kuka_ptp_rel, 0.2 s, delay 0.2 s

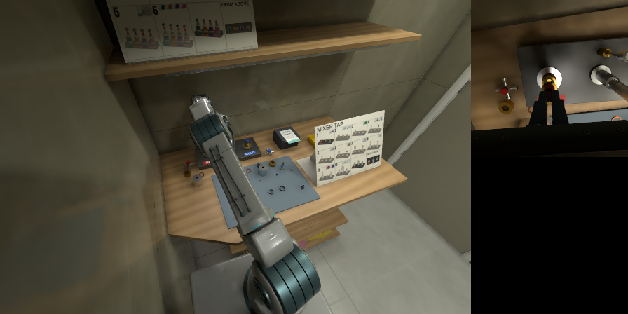R joints -14 63 -23 52 22 69 -5, 746 62 131, 0 0 -100, 0 -100 0, 7. Torso joints 609. Base. Head -17 46. Camera 1 127 772, 67 -20 -72, -29 -96 0

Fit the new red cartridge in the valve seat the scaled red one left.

PTP_REL {A1 0.05, A2 0.50, A3 0.11, A4 -0.12, A5 0.06, A6 -0.38, A7 0.02}
GRIP(0.0)
